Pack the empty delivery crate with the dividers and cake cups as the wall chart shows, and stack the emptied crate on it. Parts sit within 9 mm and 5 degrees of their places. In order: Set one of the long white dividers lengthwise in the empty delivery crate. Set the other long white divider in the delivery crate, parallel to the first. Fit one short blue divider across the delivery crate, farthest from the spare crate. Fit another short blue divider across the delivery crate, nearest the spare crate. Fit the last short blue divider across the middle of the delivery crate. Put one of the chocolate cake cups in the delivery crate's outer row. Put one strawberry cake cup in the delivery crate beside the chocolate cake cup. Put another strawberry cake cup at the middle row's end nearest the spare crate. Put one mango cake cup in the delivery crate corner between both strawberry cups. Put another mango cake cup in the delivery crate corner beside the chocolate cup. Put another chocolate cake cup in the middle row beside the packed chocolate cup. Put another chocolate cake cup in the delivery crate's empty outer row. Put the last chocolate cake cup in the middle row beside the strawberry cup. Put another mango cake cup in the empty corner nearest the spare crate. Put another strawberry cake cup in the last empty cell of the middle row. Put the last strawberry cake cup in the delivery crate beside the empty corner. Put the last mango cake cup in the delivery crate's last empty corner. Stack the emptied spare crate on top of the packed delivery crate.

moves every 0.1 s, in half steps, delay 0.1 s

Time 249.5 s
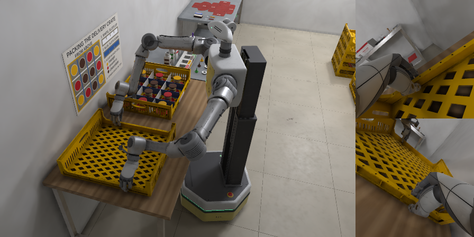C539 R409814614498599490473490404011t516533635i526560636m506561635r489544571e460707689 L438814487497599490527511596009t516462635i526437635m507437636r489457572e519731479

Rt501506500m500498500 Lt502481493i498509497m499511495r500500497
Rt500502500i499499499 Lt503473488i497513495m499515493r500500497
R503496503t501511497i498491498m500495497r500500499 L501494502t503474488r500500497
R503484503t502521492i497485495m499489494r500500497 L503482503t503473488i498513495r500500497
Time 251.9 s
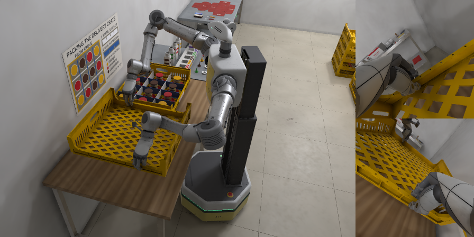C539 R431777619497599490471490405006t516537634i525559636m506559635r489546560e472680713 L457777490497599490530510595006t517461634i526439635m508439635r489453560e538705471

Rt501527489 Lt501472488 B482488461
Rt501527489 Lt501472488 B477485451
Rt501527489 Lt501472488 B473483442
Rt500527489 Lt501472488 B470481435
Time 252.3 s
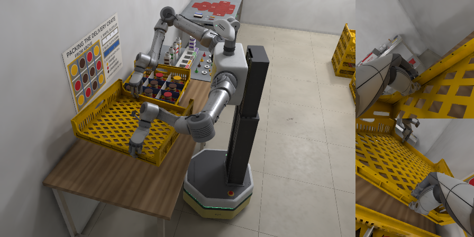C539 R442777648496599490457490410006t516537634i525559636m506559635r489546560e497680736 L448776518496599490544510589006t517461634i526439635m508439635r489453560e525705486

Rt500527489 Lt501472488 B467479429
Rt500527489 Lt501472488 B466478424
Rt500527489 Lt501472488 B464478421
Rt500527489i497484494 Lt501472488 B463478421
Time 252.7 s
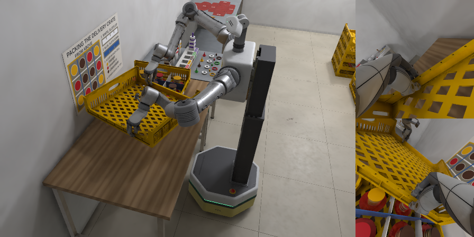C539 R466777688494599492438490422006t516537634i525559636m506559635r489546560e539680761 L443776559494599492562510578006t517461634i526439635m508439635r489453560e511705511

Rt500527489 Lt501472488 B464478422
Rt500527489 Lt501472488i497510496 B466479425
Rt500527489 Lt501472488 B468480430
Rt500527489 Lt501472488 B471482436
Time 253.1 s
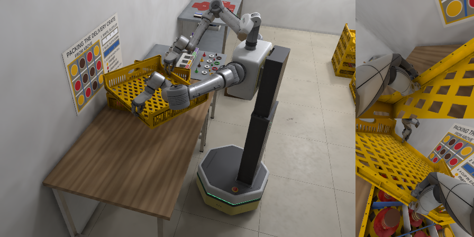C539 R498777721492599493422489438006t516537634i526559636m506559635r489546560e586680777 L447776601492599493578510562006t517461634i525439635m508439635r489453560e502705539

Rt500527489 Lt501472488 B474484444
Rt500527489 Lt501472488 B479486453
Rt499527489 Lt501472488m498513493 B484489463
Rt499527489 Lt501472488 B489492474
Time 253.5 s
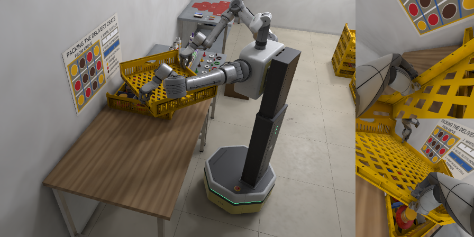C539 R523776739491599494414489450006t516537634i526559636m506559635r489546560e617680781 L455776627491599494586511550006t517461634i525439635m508439635r489453560e500705558

Rt499527489 Lt501472488 B494496486
Rt499527489 Lt501472488
Rt499527489 Lt501472488
Rt499527489 Lt501472488
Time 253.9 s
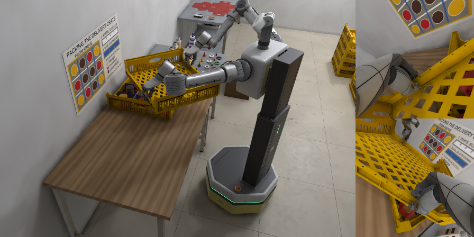C539 R527777741491599495413489452006t516537634i526559636m506559635r489546560e622680781 L456776632491599495587511548006t517461634i525439635m508439635r489453560e500705561

Rt499527489 Lt501472488
Rt499527489 Lt501472488
Rt499527489 Lt501472488
Rt499527489 Lt501472488i499510496
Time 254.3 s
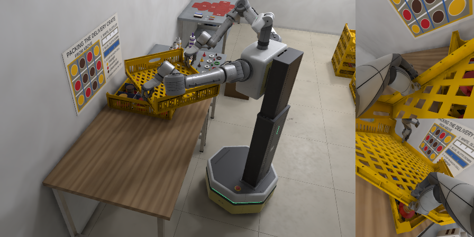C539 R527777741491599495413489452006t516537634i526559636m506559635r489546560e622680781 L456776631491599495587510548006t517461634i525439635m508439635r489453560e500705561

Rt499527489 Lt501472488
Rt499527489 Lt501472488
Rt499527489 Lt501472488i498509496
R507494499500502500500t499527489 L498492504500502500500t501472488
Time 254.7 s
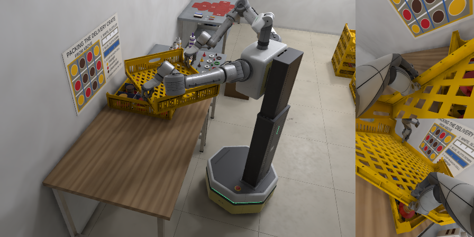C539 R527777741491599495413490452006t516537634i526559636m506559635r489546560e622680781 L456777631491599495587510548006t517461634i526439635m508439635r489453560e500705561

R509494498500506500500t499527489 L486492515500506500500t501472488
R512494495500512500500t498527489 L467494529500512500500t501472488
R515494492500518500500t498527489 L448494543500518500500t501472488
R518494490500522500500t498527489m499487493 L434494558501524502500t501472488
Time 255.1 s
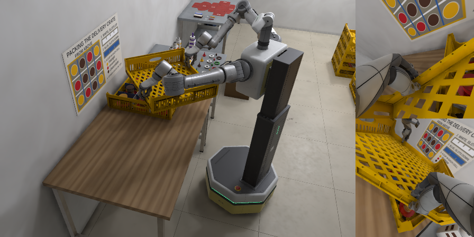C539 R528777740491599496409490460006t516537634i526558636m506559635r489546560e627687785 L448777637492600495591510540006t517461634i526439635m508439635r489453560e498708565

R516492488500526500500t498527489 L425494569501528502500t501472488
R515492484500528500500t498527489 L422492574501530502500t501472488e474522558
R513492481502528499500t498527489 L423492579503530500500t501472488e473520561
R510492478502528499500t498527489 L425492582503530500500t501472488i498509497e474522568
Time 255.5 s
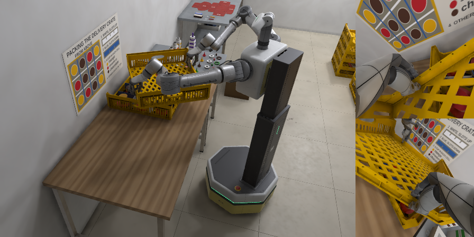C539 R531776737491600498403491479006t516537634i526558636m506559635r489546560e631697788 L431777653492600497597508521006t517461634i526439635m508439635r489453560e493712576

R507492475500528500500t498527489 L428494582501530502500t501472488m498514493e474526573
R504492475500530500500t498527489 L431494585501530502500t501473488e479524579
R503492473500530500500t498527489 L434492588503530503500t501473488e481524584
R498490470500528500500t498527489 L436490591503530503500t501472488e484520591
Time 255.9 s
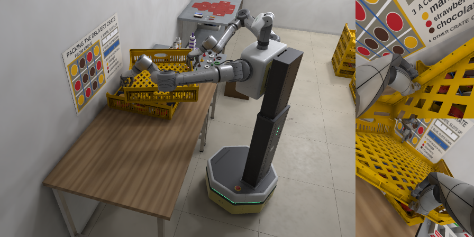C539 R531775732491600500400491501006t516537634i526558636m506559635r489546560e627701788 L415777671493600499600507499006t517461634i526439635m508439636r489453560e488716591

R498496467500528497500t498527489 L442496591501530502500t501473488e488524598
R492492470502528499500t497527489 L445492591501528502500t501473488e493518607
R492498470500526500500t497527489 L454496584503526503500t501473488e499520602
R492498475500520500500t497527489 L466496567503522503500t501473488e501516592
